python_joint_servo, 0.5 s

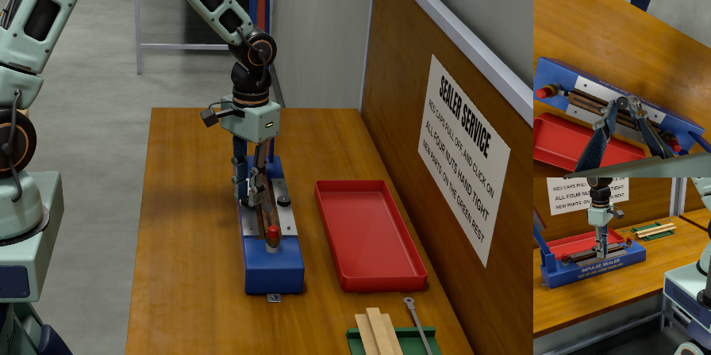R joints -39 27 -14 112 10 42 159, 428 207 96, 1 0 -100, -64 77 0, 24. Torso joints 384. Base. Camera 324 -1057 806, 10 88 -47, 100 -9 4
arm.servo_j([-0.687, 0.471, -0.249, 1.959, 0.167, 0.725, 2.782])
arm.gripper.move(0.024)
torso.move(0.384)
base.move(0.000, 0.000, 0.000)

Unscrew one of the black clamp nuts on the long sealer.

arm.servo_j([-0.509, 0.467, -0.042, 1.958, 0.034, 0.712, 1.990])
arm.gripper.move(0.000)
